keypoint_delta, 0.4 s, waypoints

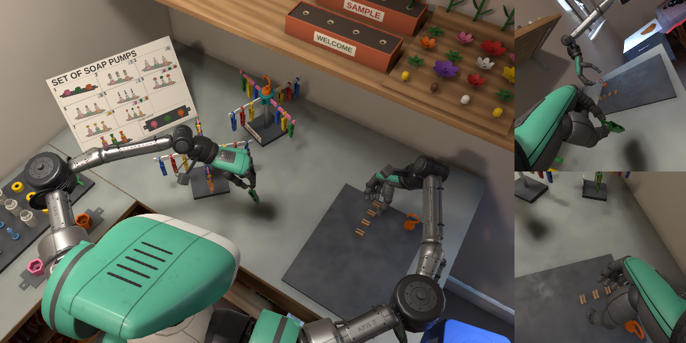R 323 1025 614, -24 91 -35, -24 29 93, 48, tips 15 16 124, 21 79 125, 4 79 125, -13 79 122, -27 81 109. L -31 962 636, 32 95 -1, -93 32 18, 0, tips 15 -36 125, 16 -58 125, 7 -45 62, -10 -43 56, -22 -42 51. Base. Camera 1181, 0 82 58, 100 0 0

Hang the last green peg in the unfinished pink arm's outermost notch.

R592516472541539575553504566t500504500i500497500m500497500r500498500l500499500 L479500524440506502434517515t501488496i501510496m500500500r499501500l500500501 B500500500
